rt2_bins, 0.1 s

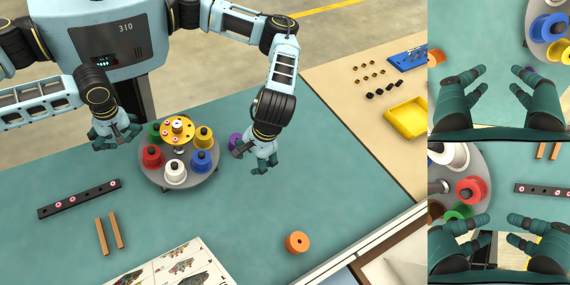R 310 -79 163, 0 1 -100, 10 -99 -1, 22, tips 19 -19 109, 19 19 109, -19 20 109, -19 -19 109. L 522 228 179, 0 -1 -100, -98 -18 1, 40, tips 19 28 131, 19 -29 131, -19 -28 131, -19 28 131. Base. Camera 751 -51 783, -45 29 -84, 44 89 7

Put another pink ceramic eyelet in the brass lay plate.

0 131 111 118 128 128 115 204 128 128 128 128 128 128 128 128 128 128 128 128 128 128 128 128 128 128 164 128 128 128 128 128 128 128 128 128 128 128 128 128 128 128
